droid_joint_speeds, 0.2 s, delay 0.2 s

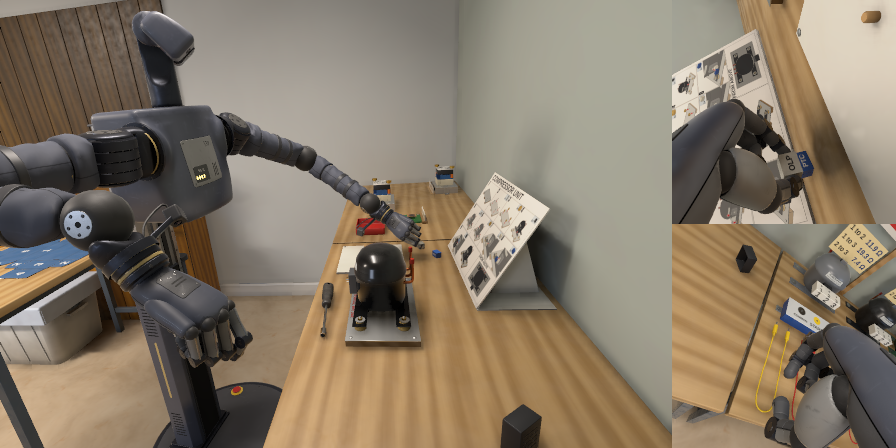R joints 84 102 -92 116 76 -47 20, 430 -480 233, 0 0 -100, 100 0 0, 10, tips 17 29 106, 17 65 108, 6 43 75, -10 40 66, -22 39 60. L joints 46 59 -77 78 32 -2 -22, 634 382 44, 69 32 -64, -42 91 0, 9, tips 15 -31 124, 15 -65 125, 7 -45 63, -10 -43 56, -22 -42 51. Torso joints 766. Base. Camera 712 -806 538, -28 90 -32, 96 27 -8

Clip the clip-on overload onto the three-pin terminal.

[0.00, 0.00, 0.00, 0.00, 0.00, 0.00, 0.00, 0.89, 0.000, 0.000, 0.000, 0.000, 0.000, 0.000, 0.000, 0.000, 0.000, 0.000, 0.000, 0.000, 0.000, 0.000, 0.000, -0.29, 0.10, 0.38, 0.47, -0.17, -0.28, -0.01, 1.00, 0.000, 0.000, 0.000, 0.000, 0.000, 0.000, 0.000, 0.000, 0.000, 0.000, 0.000, 0.000, 0.000, 0.000, 0.000, 0.000, 0.000, 0.000, 0.00]
